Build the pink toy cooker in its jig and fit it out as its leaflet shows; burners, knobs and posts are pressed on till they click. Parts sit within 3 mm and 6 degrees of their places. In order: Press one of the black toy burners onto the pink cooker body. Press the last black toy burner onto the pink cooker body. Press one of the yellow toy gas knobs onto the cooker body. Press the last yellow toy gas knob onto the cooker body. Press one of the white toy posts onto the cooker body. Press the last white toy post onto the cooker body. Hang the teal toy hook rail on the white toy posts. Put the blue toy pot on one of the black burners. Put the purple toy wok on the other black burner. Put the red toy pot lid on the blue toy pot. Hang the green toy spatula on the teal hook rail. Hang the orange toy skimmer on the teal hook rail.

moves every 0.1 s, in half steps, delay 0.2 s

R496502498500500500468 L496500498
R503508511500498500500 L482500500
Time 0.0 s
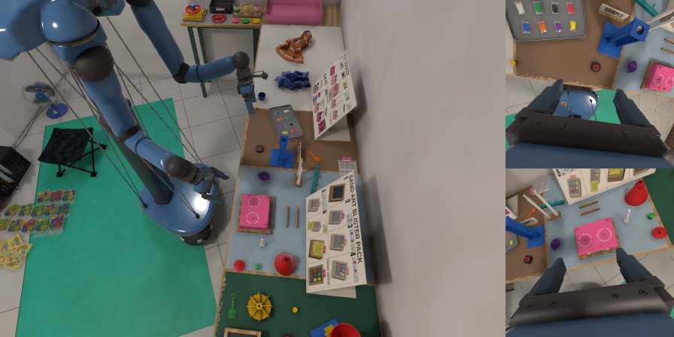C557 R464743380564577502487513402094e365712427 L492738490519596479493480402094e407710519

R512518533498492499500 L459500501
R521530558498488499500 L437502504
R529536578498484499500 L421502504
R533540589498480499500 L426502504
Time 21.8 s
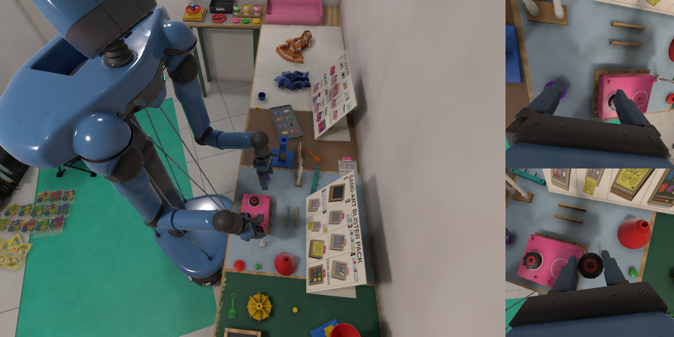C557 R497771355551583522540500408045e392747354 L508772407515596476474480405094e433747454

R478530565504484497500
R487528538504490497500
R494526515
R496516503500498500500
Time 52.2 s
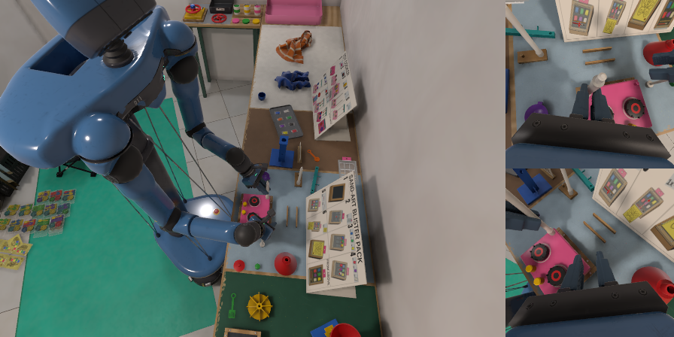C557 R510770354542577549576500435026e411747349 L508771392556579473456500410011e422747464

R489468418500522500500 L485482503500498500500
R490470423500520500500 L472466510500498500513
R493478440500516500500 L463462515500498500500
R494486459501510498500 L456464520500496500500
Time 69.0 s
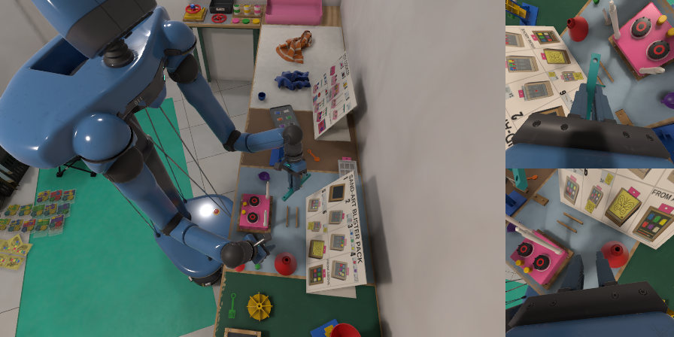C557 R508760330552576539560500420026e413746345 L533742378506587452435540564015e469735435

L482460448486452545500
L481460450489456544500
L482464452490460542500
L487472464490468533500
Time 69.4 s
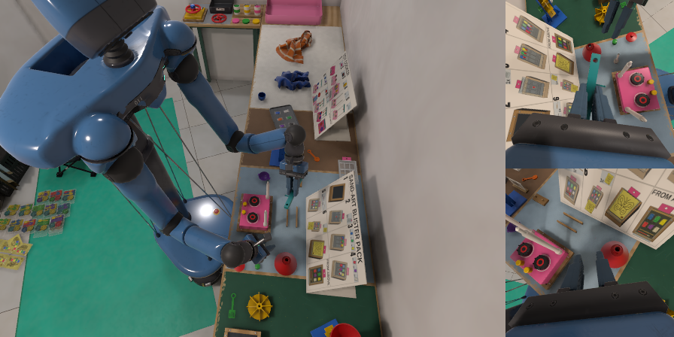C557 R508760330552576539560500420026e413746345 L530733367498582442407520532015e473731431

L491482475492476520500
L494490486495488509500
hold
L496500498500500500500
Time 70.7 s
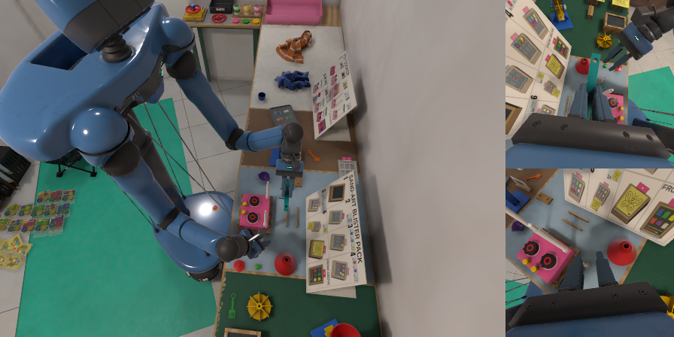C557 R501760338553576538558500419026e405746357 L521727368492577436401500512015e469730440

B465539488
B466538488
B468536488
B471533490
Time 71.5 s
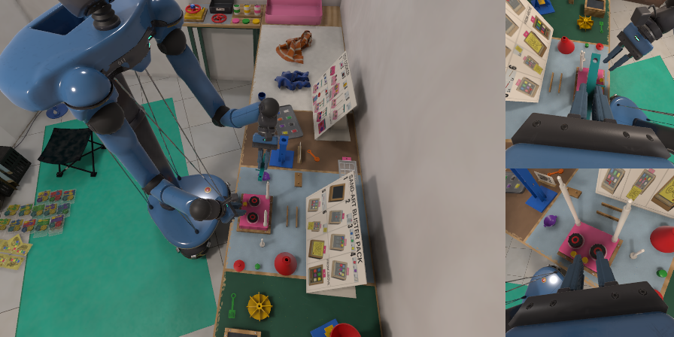C557 R478760370555576534553500415026e385746392 L500727399488576437402500518015e453730471

hold
hold
hold
hold
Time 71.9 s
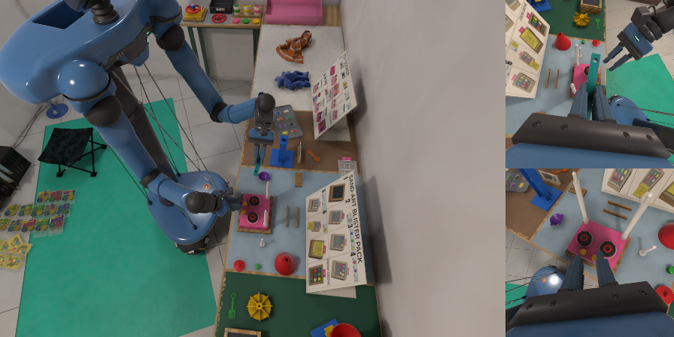C557 R476760372556576534552500415026e383746395 L498727400488576437402500519015e452730473

hold
L504508484505498498500
L514520460510496498500
L524530436517494498500
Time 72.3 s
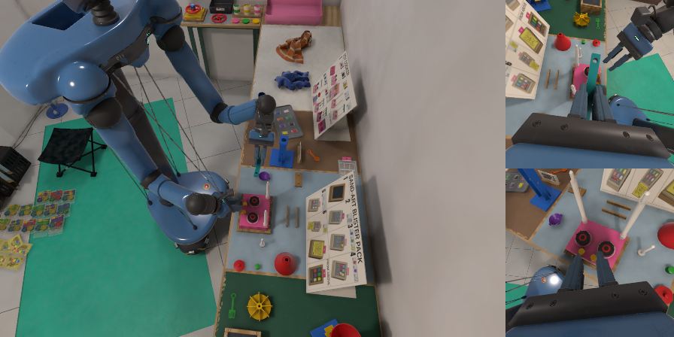C557 R476760372555576534552500415026e383746395 L499728399488578438402500518015e452729472

L532536424520494497500
L534538421522492496500
L532536424521492495500
L528530438516492495500
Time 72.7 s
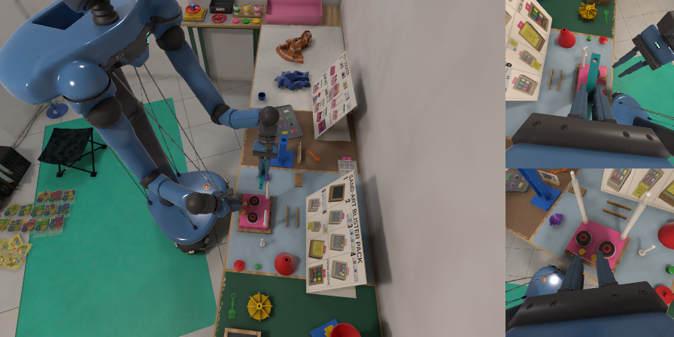C557 R476760371555576534552500415026e383746395 L505734386491585448401499515015e456720461

L520524454512494495500
L509522473506496497500
L503520490503498499500
L499514497
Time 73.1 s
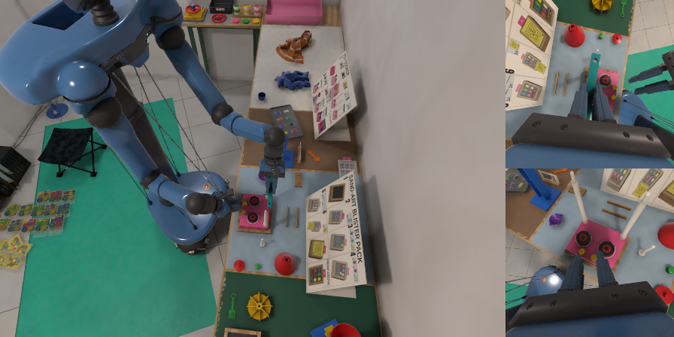C557 R476760372555576534552500415026e383746395 L510740373495590457401500510015e459711452

hold
hold
hold
hold
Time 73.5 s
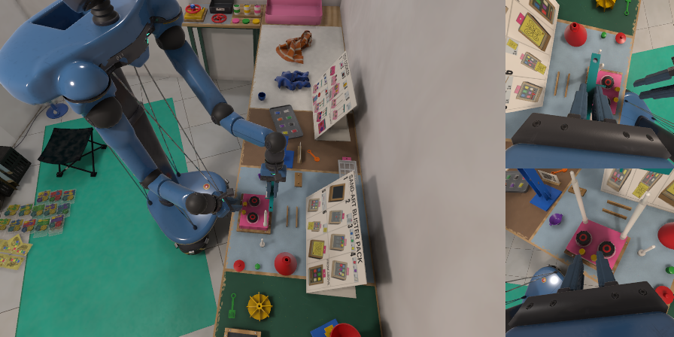C557 R476760372555576534552500415026e383746395 L511742373496591458400500510015e459711452

L496502498
L497502496
hold
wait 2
L479506501
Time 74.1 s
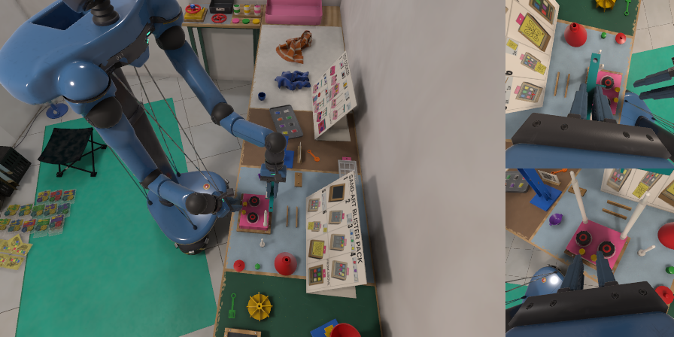C557 R476760372555576534552500415026e383746395 L511743373496591458400500510015e459711452

L465510502499500497500
L470516500
L485518499
L494518499
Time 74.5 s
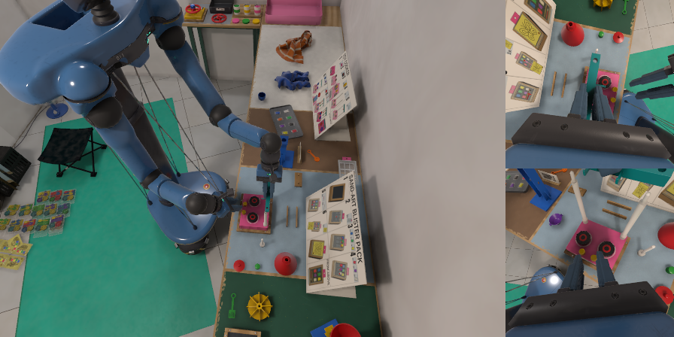C557 R476760372555576534552500415026e383746395 L506745373497590457400501510015e455715453

L498518499
L498516499
L496516498500498500500
L496514500
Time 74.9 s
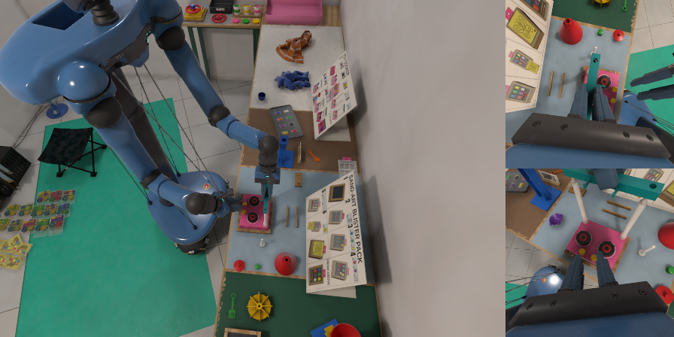C557 R476760372555576534552500415026e383746395 L506748373496590457400501510015e455716454

L496512500
L498508499
hold
hold
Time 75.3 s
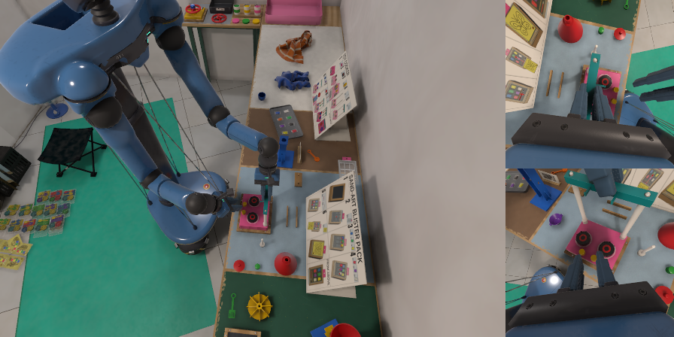C557 R476760372556576534552500415026e383746395 L506750373497591458400501509015e454717454

R475502501 L498502499500500500510
R453502503 L498498499500500500509
R452502502 L496478498
R458502503 L496458503498500499540
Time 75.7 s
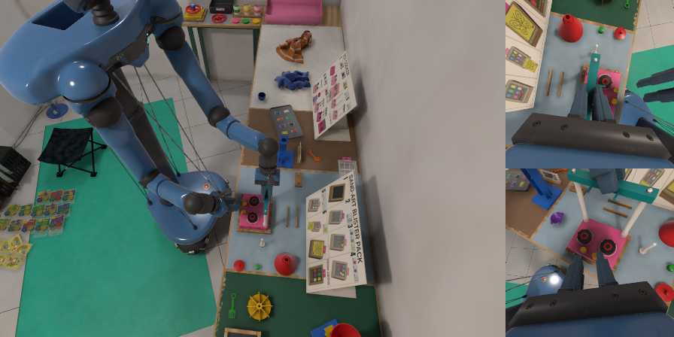C557 R470760372556576534552500415026e380747397 L506750373497591458400500509015e454717454

R475502501 L500462531498498499540
L501480564498496499540
R498502499 L502498587498494499500
L500506599498492499500
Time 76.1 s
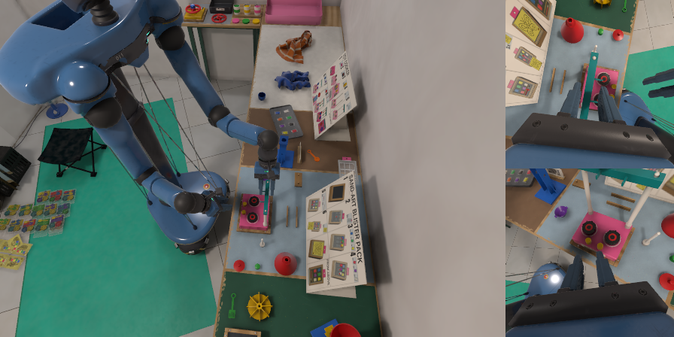C557 R466760372556576534552500415026e376747400 L506743383499590456400502507054e454720458

L497510605498492499500
L496510604498492499500
L494512603498492499500
L494512603499492502500
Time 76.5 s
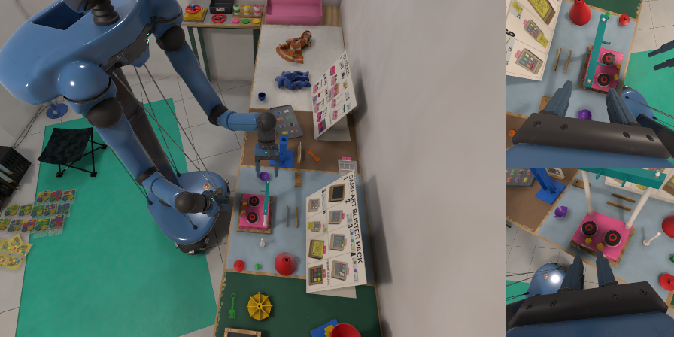C557 R466760373556576534552500415026e376747399 L507744405502589455400503500064e450731472

L496512604499492502500
L496512604498492499500
L496512604496492498500
L496512604495490497500
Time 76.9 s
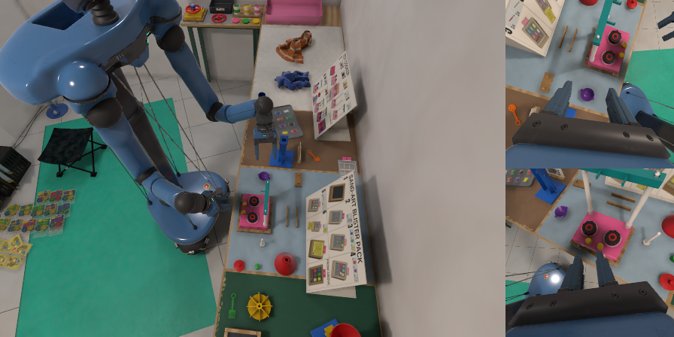C557 R466760373555576534552500415026e376747399 L506746425505588453400503494064e444738485

L497514605496490495500
L497516602496490495500
L497516602496490495500
L497516602497490496500
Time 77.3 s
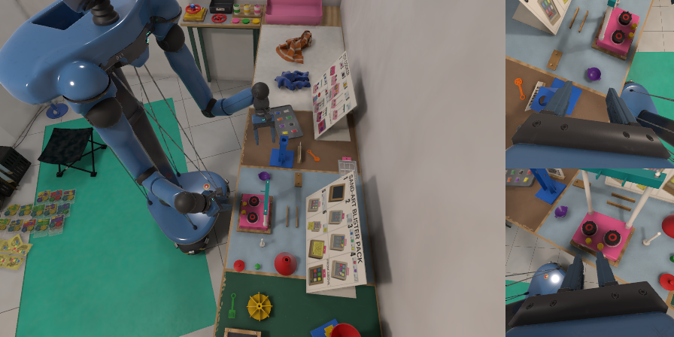C557 R466760373556576534552500415026e376747399 L506749449511586450401505487064e435743496

L497520602497490496500
L497522602497490496500
L497522602497490496500
L498524600499490497500
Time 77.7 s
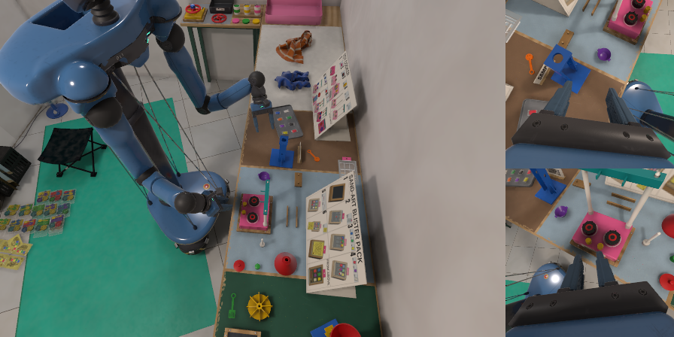C557 R466760373556576534552500415026e376747399 L506752471517584448402507479064e427746504

L498526600499490497500
L497528602499490497500
L497530602499490497500
L498530600499490497500
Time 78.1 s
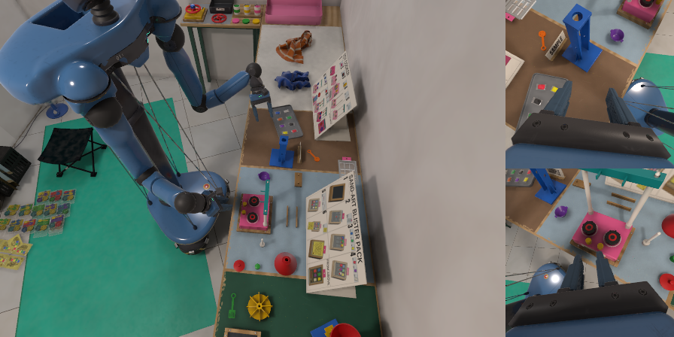C557 R466760373556576534552500415026e376747399 L506758494523582448404509472064e422746508

L498532600501492498500
L498532600501492498500
L498534600500492500500
L498534600499492502500
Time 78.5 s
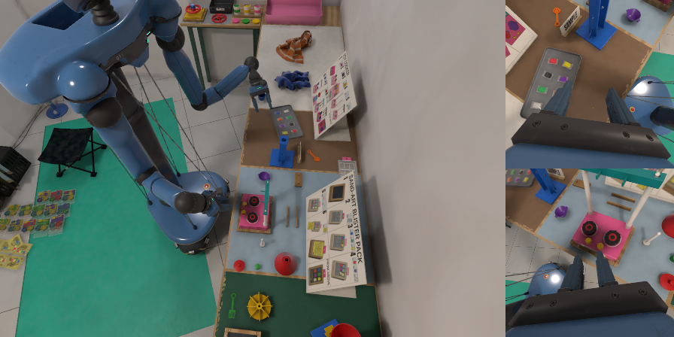C557 R466760373556576534552500415026e376747399 L506765519528581449407510465064e422746511

L495534601499492502500
L495534601499492502500
L496534599498494504500
L495534597497496505500
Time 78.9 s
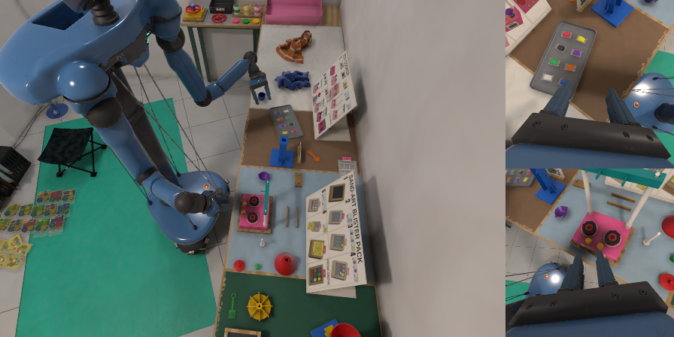C557 R466760373556576534552500415026e376747399 L506772541530581449409508460064e426745519

L494532594496496507500
L495530588496498507500
L494522567495500504500
L496514543496500503500
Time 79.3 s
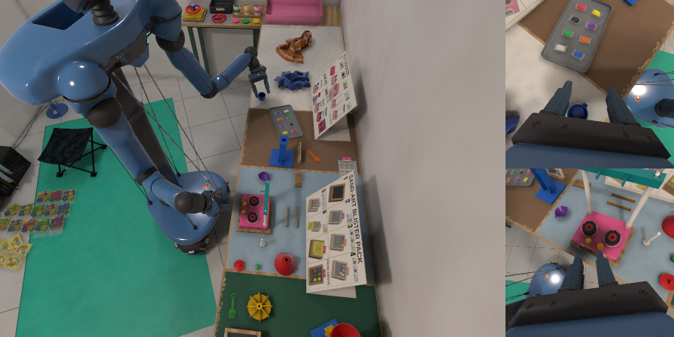C557 R466760373556576534552500415026e376747399 L506779559527580446409503458064e433740531

L496506521499500502500
hold
hold
hold
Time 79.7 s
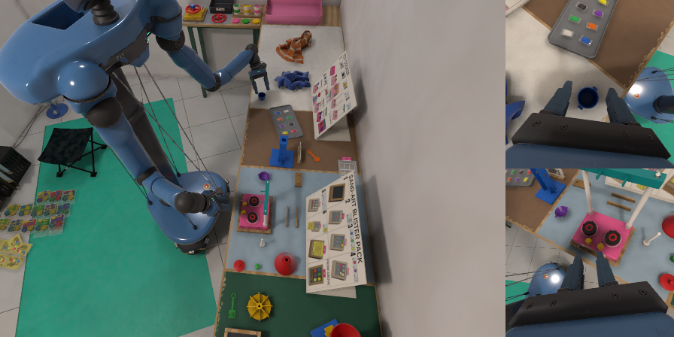C557 R466760373555576534552500415026e376747399 L505781565526579445409500458064e436738536

hold
hold
hold
L498498499
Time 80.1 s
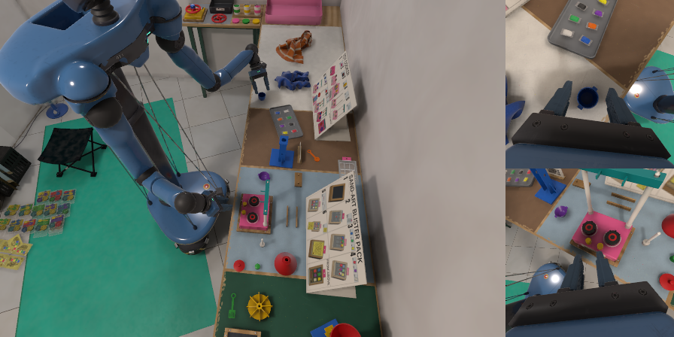C557 R466760373555576534552500415026e376747399 L505781565526579445409500458064e436738536

hold
hold
hold
L496516498
L495530497499500502500
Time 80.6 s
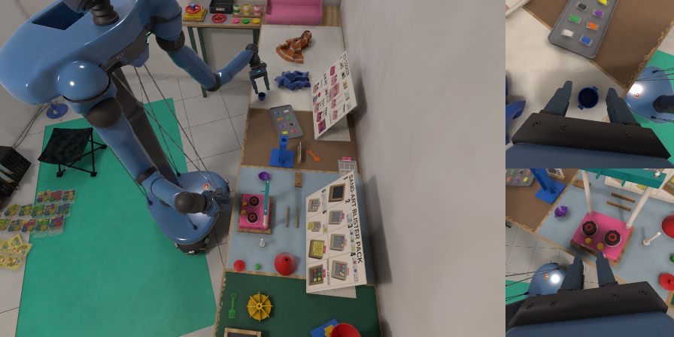C557 R466760373555576534552500415026e376747399 L505780565526579445409501458064e436738536

L495534497
L496532498
L496530498
L496524498
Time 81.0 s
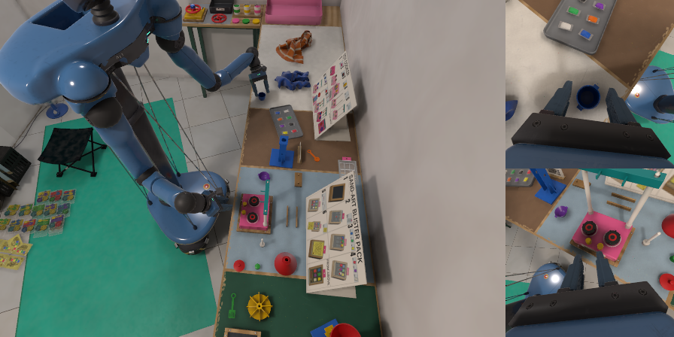C557 R466760373555576534552500415026e376747399 L505788565525579444409499458064e436737536

L496512498
hold
hold
L496500498500498500460
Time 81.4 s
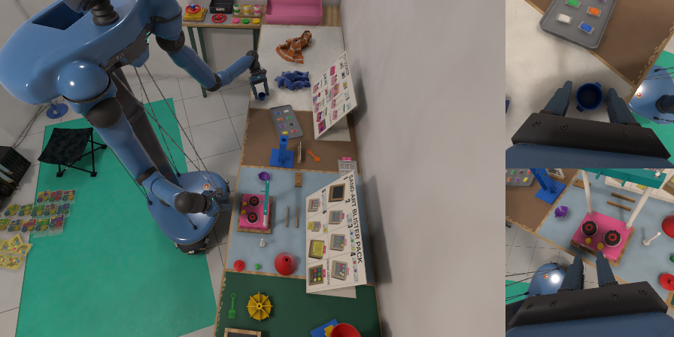C557 R466760373555576534552500415026e376747399 L505791565525579444409500458064e436737536

L496500498500498500460
L498500499500500500460
hold
L499498497501500498460
L497498496501500498490
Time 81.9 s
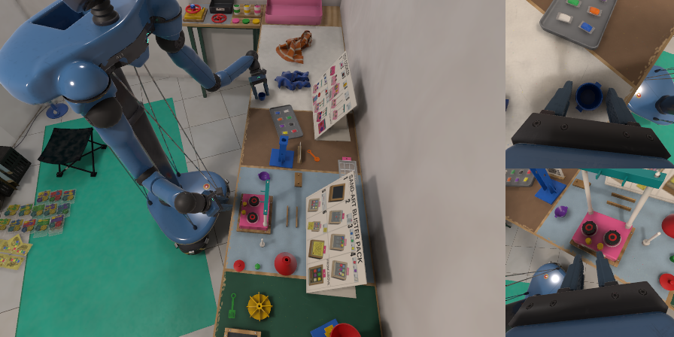C557 R466760373555576534552500415026e376747399 L505791565525579445409499458048e436737536

L496500498500500500490
L496500498500500500490
hold
hold
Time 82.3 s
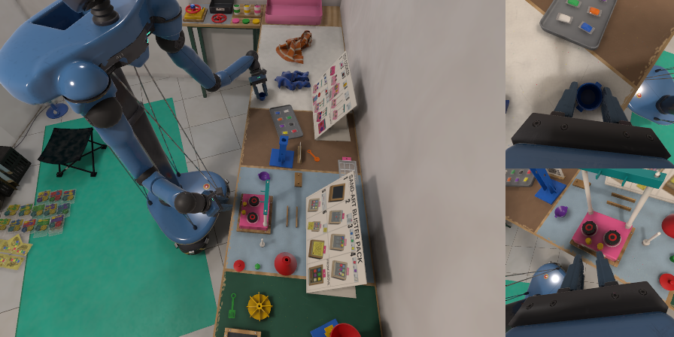C557 R466760373555576534552500415026e376747399 L505791565526579445409500458045e436738536

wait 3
L498474499
L497452494501498498500
L489452465504496497500
L480466431502496496500
L474474407500498496500
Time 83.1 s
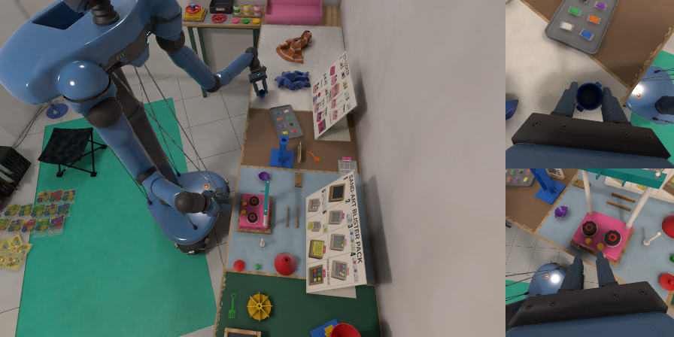C557 R466760373555576534552500415026e376747399 L504783562527580447410501456045e434740532

L470478397500498496500
L469480391
L469482391
L469482391497502501500
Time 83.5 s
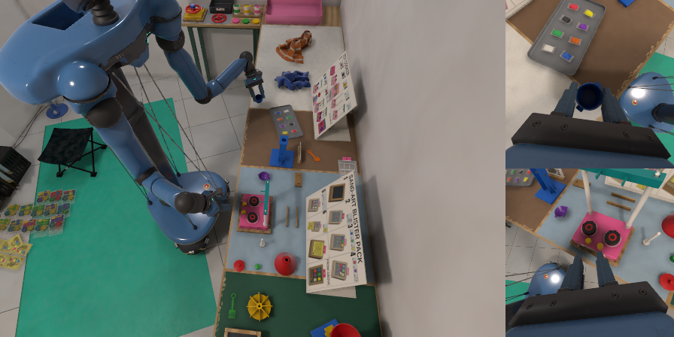C557 R466760372555576534552500415026e376747399 L499778541530580448411504454045e422746517

L467482390495504504500
L467482390495506504500
L467482390495506504500
L472482389
